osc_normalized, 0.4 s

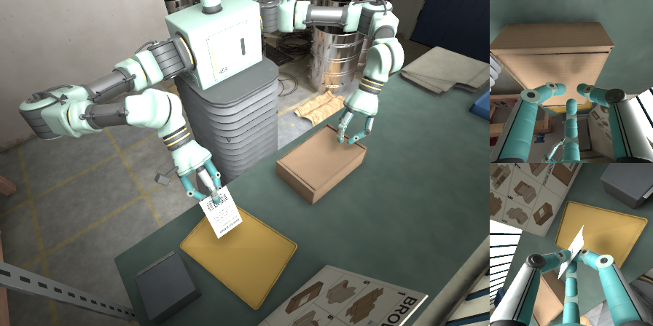R 513 -346 976, 62 2 -79, -79 -3 -62, 0, tips 0 -9 146, 6 4 145, -6 4 145. L 548 97 899, 8 -49 -87, 86 47 -18, 20, tips 0 19 146, 16 -9 146, -16 -9 146. Base. Camera 838 -431 1503, -54 31 -78, 59 80 -10

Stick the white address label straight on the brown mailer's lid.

[0.081, 0.594, -0.005, 0.000, 0.000, 0.000, 1.00, 0.000, 0.000, 0.000, 0.000, 0.000, 0.000, 0.000, 0.000, 0.000, 0.000, 0.000, 0.000, 0.000, 0.000, 0.000, 0.69, 0.000, 0.000, 0.000, 0.000, 0.000, 0.000, 0.000, 0.000, 0.000, 0.000, 0.000, 0.000]
